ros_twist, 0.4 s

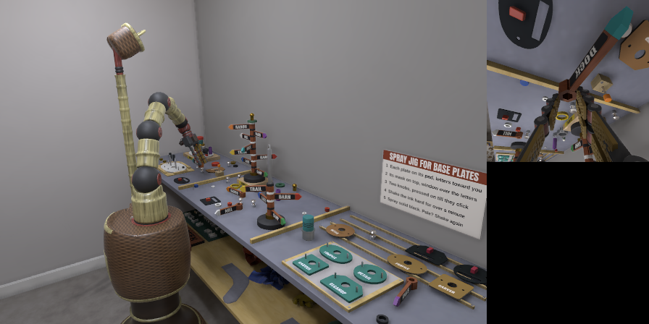R 377 541 120, 33 -35 -87, 74 68 1, 30. Base. Camera 23 -1661 761, 26 92 -28, 96 -29 -5

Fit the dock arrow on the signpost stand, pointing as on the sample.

twist: {linear: {x: 0.001, y: -0.034, z: 0.173}, angular: {x: 0.00, y: 0.00, z: 0.62}}
gripper: {position: 0.021}
cmd_vel: {linear: {x: 0.000, y: 0.000}, angular: {z: 0.000}}
